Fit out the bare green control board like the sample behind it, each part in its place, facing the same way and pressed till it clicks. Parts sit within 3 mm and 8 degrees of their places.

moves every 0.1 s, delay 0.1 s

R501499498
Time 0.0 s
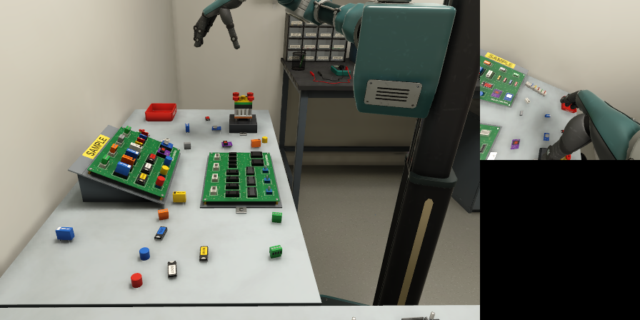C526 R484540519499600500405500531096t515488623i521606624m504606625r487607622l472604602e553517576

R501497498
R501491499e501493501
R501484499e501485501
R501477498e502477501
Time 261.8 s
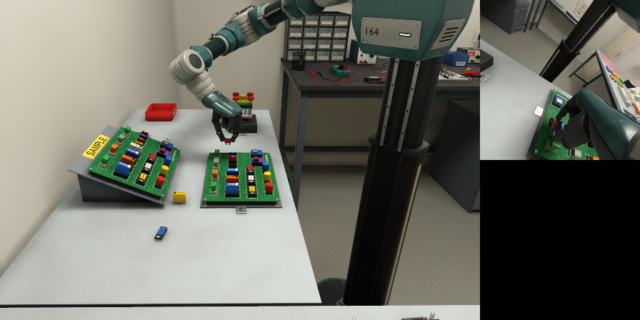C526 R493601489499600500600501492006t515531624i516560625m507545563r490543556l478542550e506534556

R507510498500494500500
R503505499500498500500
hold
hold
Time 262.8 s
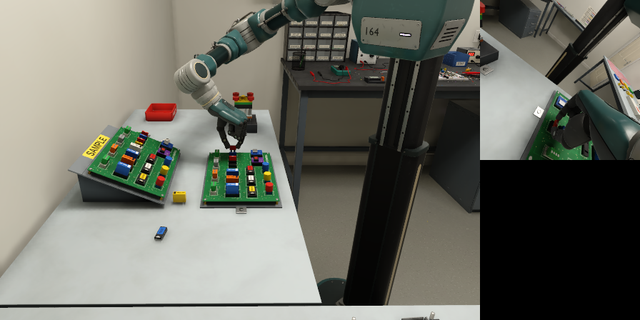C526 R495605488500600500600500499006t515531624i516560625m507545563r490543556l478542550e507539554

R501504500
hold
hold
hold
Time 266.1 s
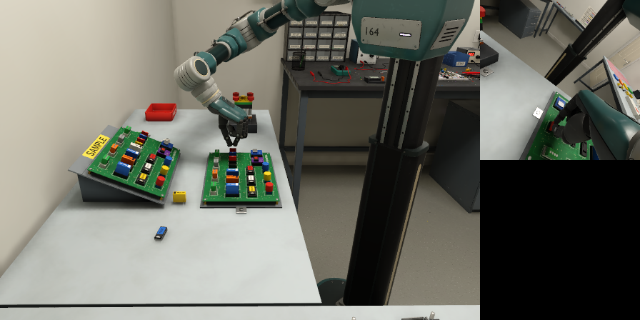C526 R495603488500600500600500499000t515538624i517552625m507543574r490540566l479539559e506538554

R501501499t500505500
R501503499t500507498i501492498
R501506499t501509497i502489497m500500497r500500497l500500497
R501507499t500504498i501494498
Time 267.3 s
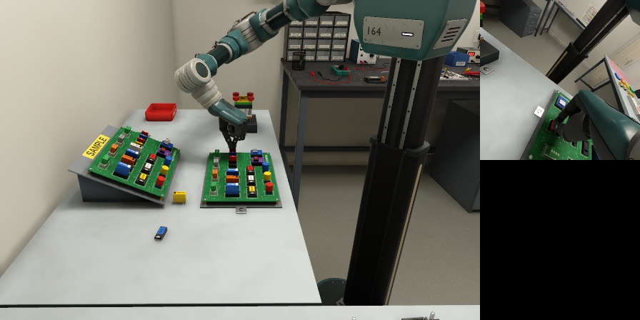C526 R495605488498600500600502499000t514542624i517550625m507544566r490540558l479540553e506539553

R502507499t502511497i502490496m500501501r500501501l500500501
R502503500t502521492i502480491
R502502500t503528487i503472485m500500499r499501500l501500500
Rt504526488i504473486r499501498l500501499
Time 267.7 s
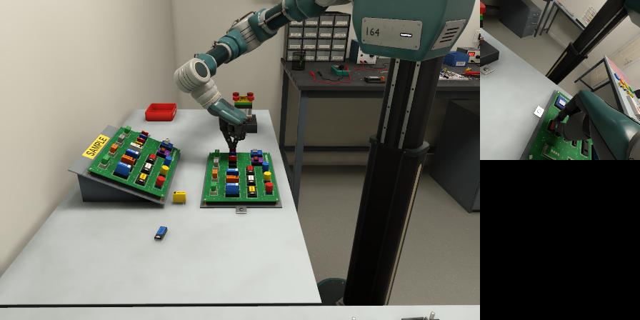C526 R495605488499600500600501499000t514542624i518550625m507545566r490541559l478541553e506539554

Rt503515494i502485493m500500499r500501499l500500499
Rt503517494i502483493m500500501
Rt504527487i505473486m500500501
Rt504527487m500500499r500500499
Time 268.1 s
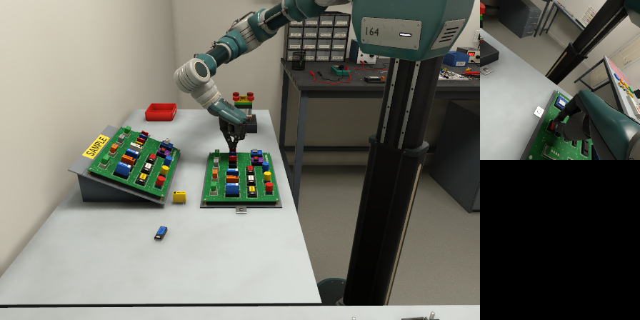C526 R495605488499600500600501499000t514542624i518550625m507544565r490542558l478541552e506539554

Rt502512495i500488495m500500499r499500500
Rt504513495i502487495m500500501r500500501l500500501
Rt504514494i503485494m500501498r500501498l500501498
Rt504518493i502482492l500501498
Rt502502500i495500500m500499500r499500500l501500500
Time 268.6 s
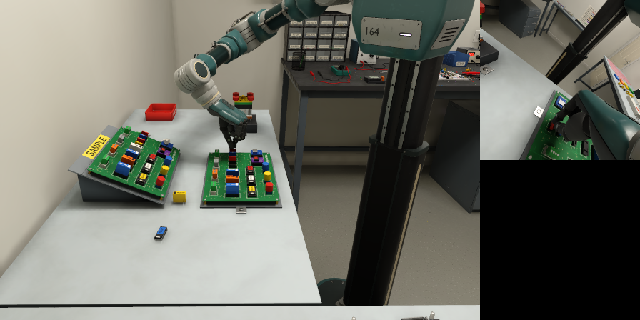C526 R495605488499600500600501499000t513543623i523547625m507545565r490543557l478541552e506539554

Rt504500501i497501500m500499504r500499502
R501497500500501500500t507499501i499502501m500499505
R500492500t507494501i499509502m500500506r500500502l501499505
R494487502500505500500t507487502i498514502m500500506r500498506l500499504
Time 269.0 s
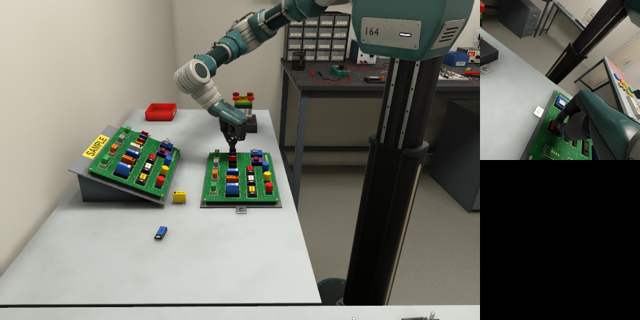C526 R495605488500600500600500499000t508546623i518546624m507544567r490542558l479541552e506539554

R485485505500510500500t507486502i498516501m500500506r500499504
R471488510500519500500i498512500l500500502
R460493514500526500500r500500502
R452498517500531500500l500500502
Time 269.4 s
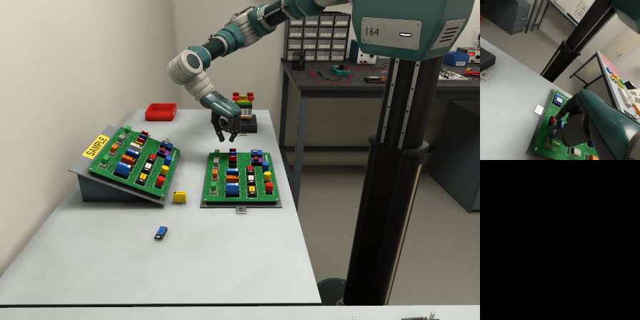C526 R489600490500600500599500485005t515532624i516561625m507544574r490541562l478540556e506534556

R449499517500533500500r500500502
R448500517500534501500r500500502l500500501
R449500517501534501500
R449500518501533501500l501499501
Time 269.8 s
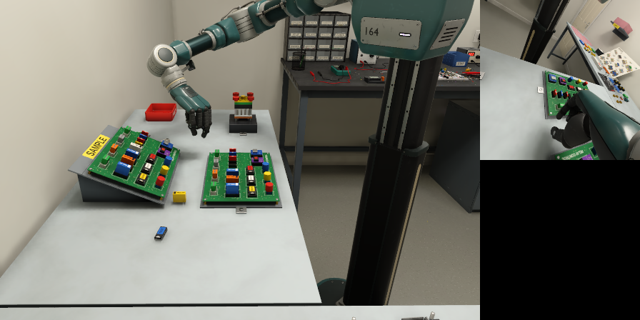C526 R467599497500600499582500442007t515531624i516563626m507544575r490541565l478540558e506531558

R449499517500533501500
R449500517500533501500
R449500517501534501500
R449500516501534501500
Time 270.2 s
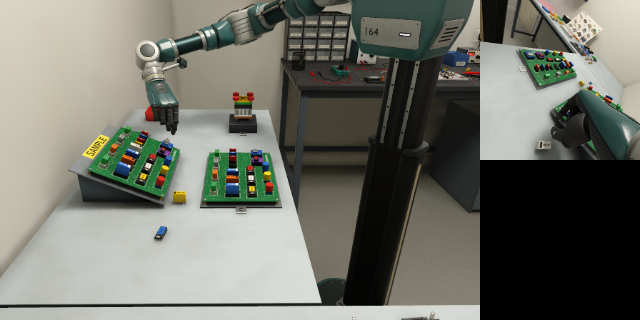C526 R446599505500600500546500411007t515531624i516563626m507544575r490541566l479539559e505534555

R449500516501533501500
R453505515500531501500
R458511513500527501500
R470514509501520501500
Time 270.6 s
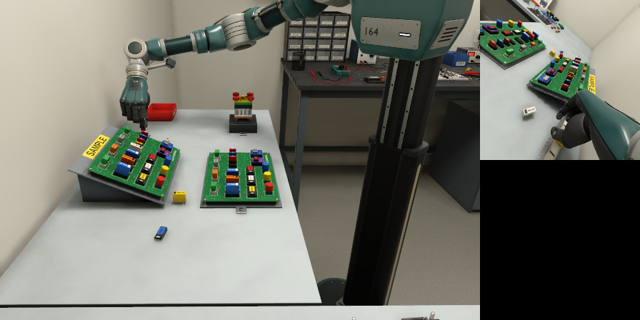C526 R425600512500600500501500400007t515531624i516563626m507544575r490541566l479539559e500537548

R483514504501512501500
R494510501501505501500
hold
hold
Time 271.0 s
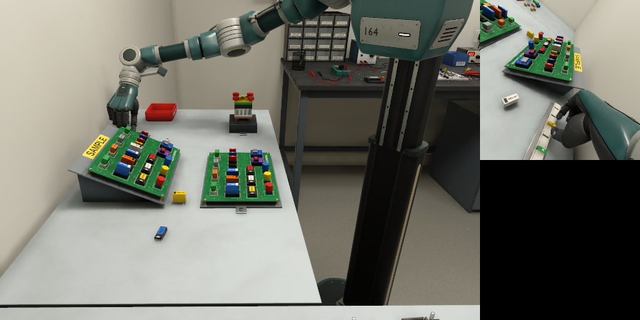C526 R415605515500600500480500402007t515531624i516563626m507544575r490541566l479539559e497540542

hold
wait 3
R503498499
hold
hold
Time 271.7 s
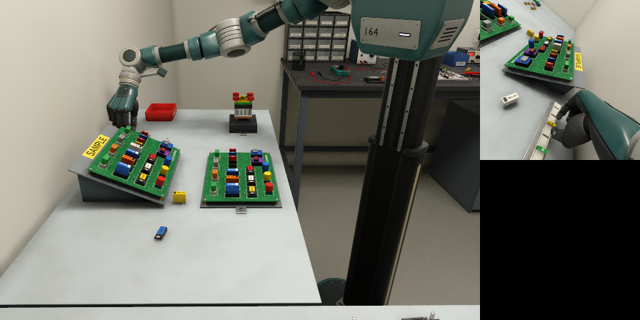C526 R415606515499600500481500402007t515531624i516563626m507544575r490541566l479539559e497540542

R503499500
hold
hold
R503502499
R504505499
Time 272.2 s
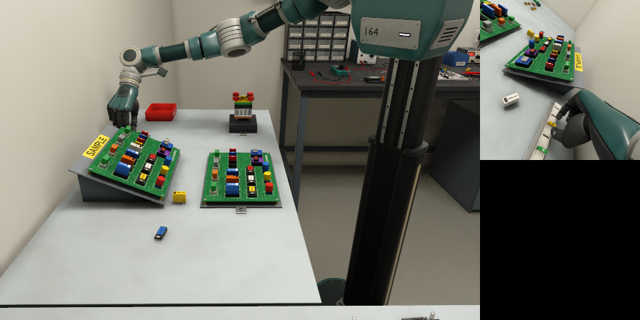C526 R415605515499600500481500402007t515531624i516563626m507544575r490541566l479539559e497540542

R504508499
R503507500
R502505500
R502503500
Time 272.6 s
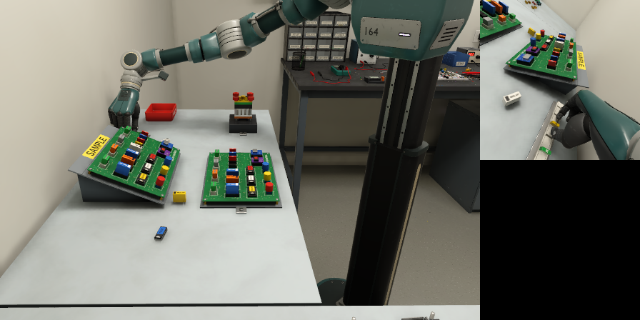C526 R416609515499600500481500402007t515531624i516563626m507544575r490541566l479539559e497541541

hold
hold
hold
Rt500504500i500497500
Rt499505500i500495500
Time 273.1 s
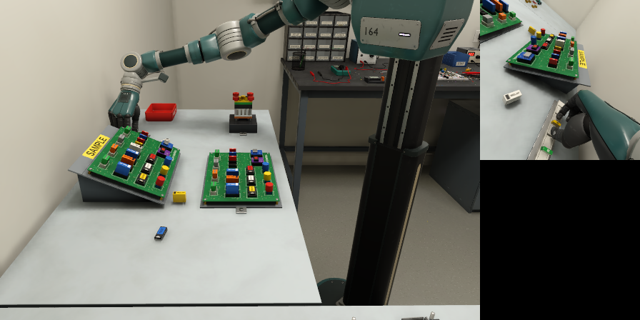C526 R416610515499600500481500402007t515531624i516563626m507544575r490541566l479539559e497542540

Rt499505500i500495500
Rt500505500i501494500
Rt500505500i500494500
Rt500505500i501494500
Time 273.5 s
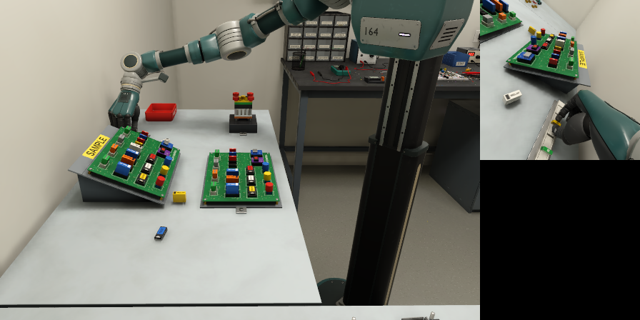C526 R416610515499600500481500402000t515537625i516557626m507544575r490541566l479539559e497542540

Rt500502499i500497499
Rt501507497i501493497m500500498r500500499l500500499
Rt501511495i502489495m500500497r500500497l500500497
Rt501512496m500500497l501500497
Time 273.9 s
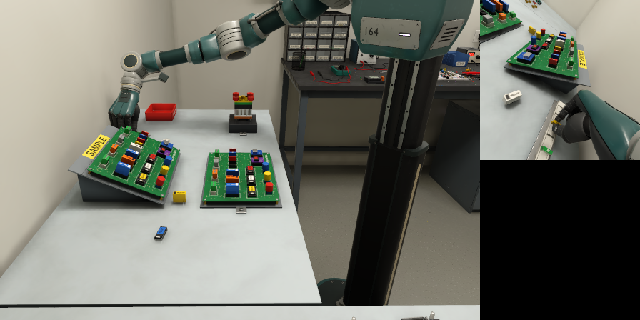C526 R416610515499600500481500402000t515538625i516555626m507544574r490541566l479539559e497542540

R503497499i502489496m500500497r500500497
R503493499m500500497r500500497l501501498
R503487500m500500497l500500498
R505479499m500500497r500500497l500500498
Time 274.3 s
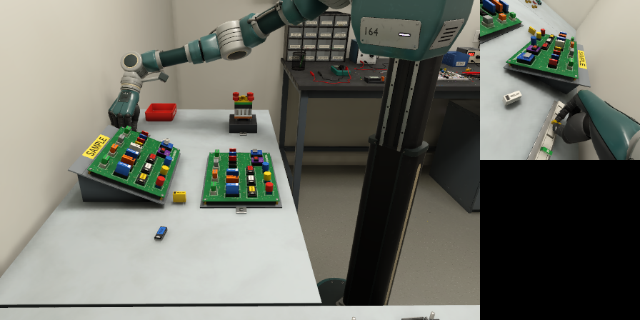C526 R416609515499600500481500402000t515539624i516554626m507544570r490540562l479539556e497541541

R511474496m500500497l500500498
R522473489500499500500m500500497r500501497l500501498e514484528
R533477483
R542484478500498500500m500500497r500501498l500501498
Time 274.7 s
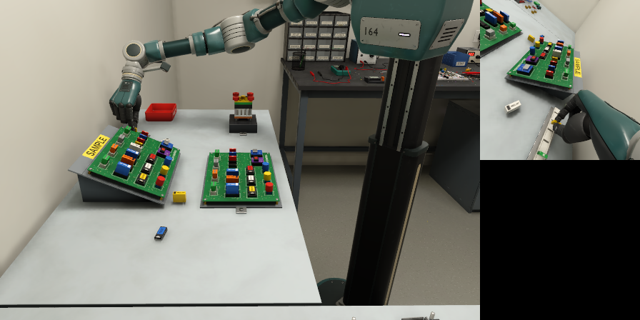C526 R420600513499600501481500402000t515539624i516554626m507544566r490541559l479540553e501537549

R548491474499498500500
R551496473499498499500
R551499473499498499500t502510497m500501499r499501499l500501500
R550500473500498500500
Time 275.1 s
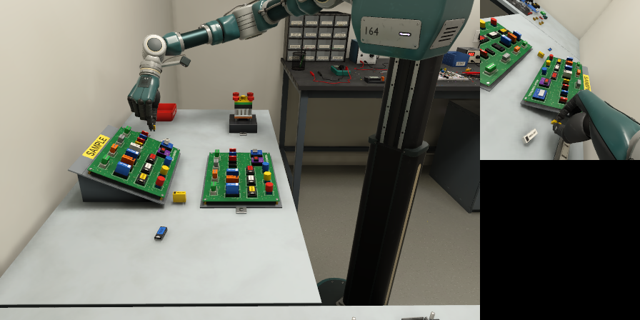C526 R437595502499600500484500401000t515539624i516554626m507544563r490541557l478541551e510529562

R550500473500498500500
R550499473500498500500
R549500473500498500500e514501508
R549500472500498499500e511499507
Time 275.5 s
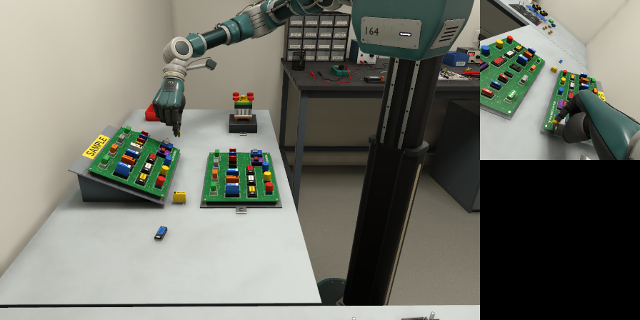C526 R457596491499600500487500401000t515539624i516554626m507545563r490542556l478542551e518529567

R549500472499498499500e509499505
R549499472499498500500e507500503
R549500473500497500500e505502502
R546503474e502505499
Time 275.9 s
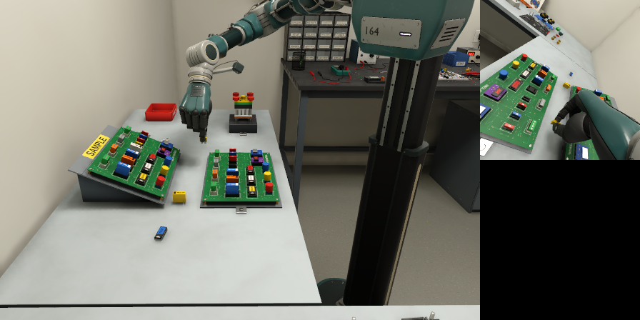C526 R477596480499600500490500401000t515539624i516554626m507545563r490542556l478542551e522528570

R540506476500498500500
R530513482
R519518489
R509518495
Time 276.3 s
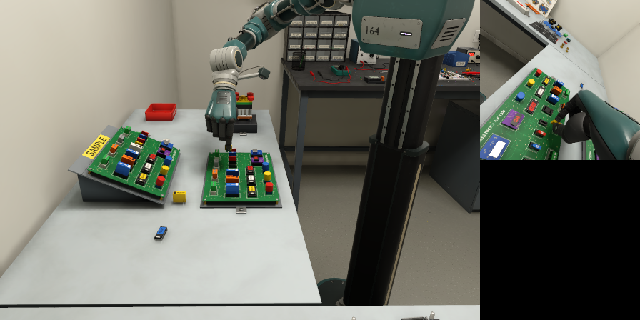C526 R493598470499600500492500400000t515539624i516554626m507545563r490542556l478542551e522531568

R504514498
R501508499
hold
hold
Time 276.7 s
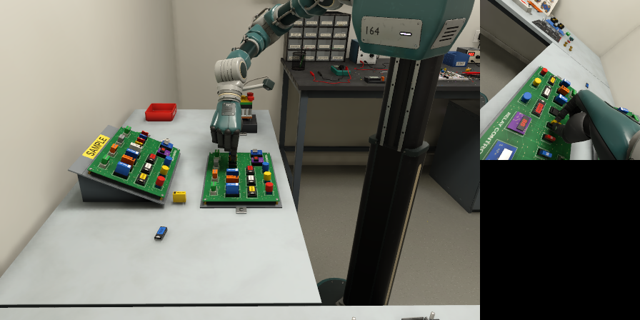C526 R495604469499600500492500400000t515539624i516554626m507545563r490542556l478542551e523535567

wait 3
R500500500
hold
hold
R501500499499500500500
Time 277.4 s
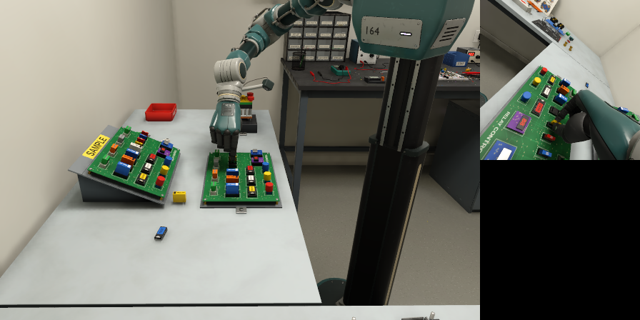C526 R495605469499600500492500400000t515539624i516554626m507545563r490542556l478542551e523535567

R501501500496499500500
R500502500494499500500
R500503501495499500500
R501503500
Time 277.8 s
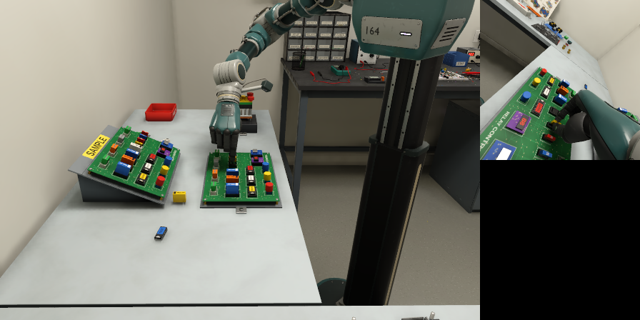C526 R495605469499600495493494400000t515539624i516554626m507545563r490542556l478542551e524535568

R501503500
R501503499
R501502499
hold
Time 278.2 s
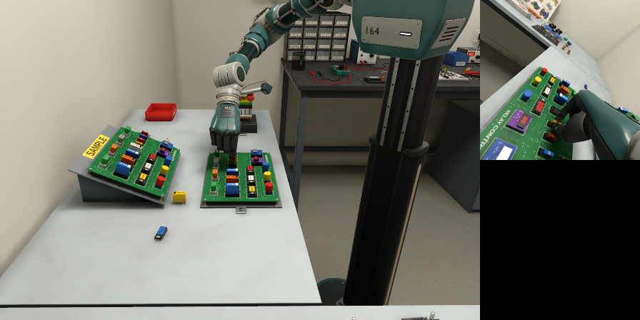C526 R495607469499600493494493400000t515539624i516554626m507545563r490542556l478542551e524535568

R501500499
hold
Rt503515494i503484493m500500501
R501504499t505529485i506471484m500499502r500500501l501499501
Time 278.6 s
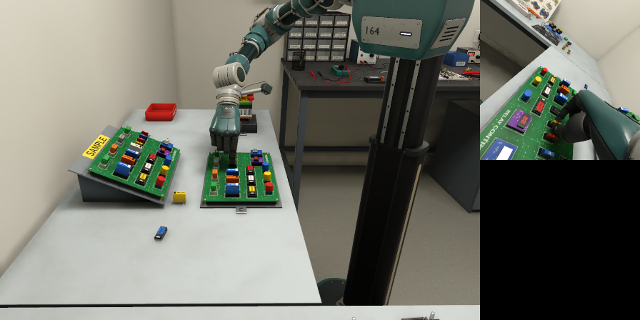C526 R495607469499600493494493400000t515539624i517554626m507545563r490542556l478542551e525535568

R501508499t507542473i509459470
R502510499t508543472i509458469m499500500r500501500
R501512499m500501499l500501499
R501514499t508542472i510458469r500501499
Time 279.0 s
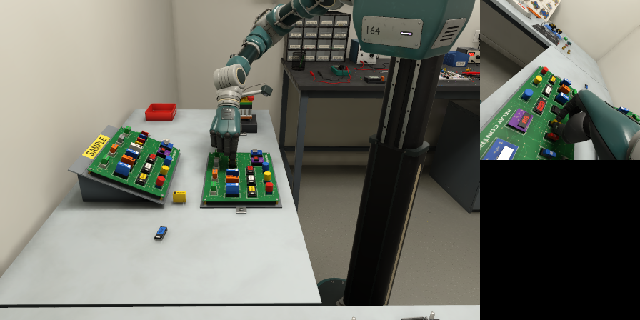C526 R495608469499600493494493400000t515541623i517553625m506545564r490543557l479541552e525536568

R501516499m500500499
hold
hold
R500508499
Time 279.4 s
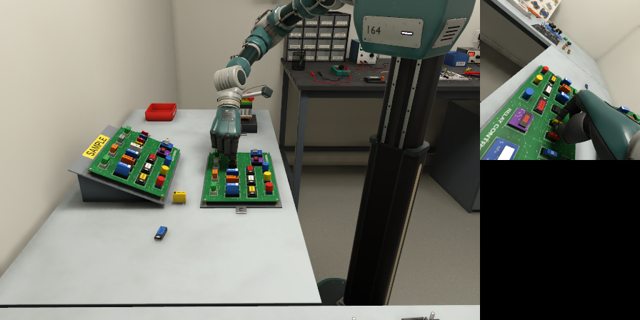C526 R495609470499600492494492401000t514540623i517553625m506545563r490543556l478542551e525536567

R501502499
R501498499501500500500
R501495499
hold
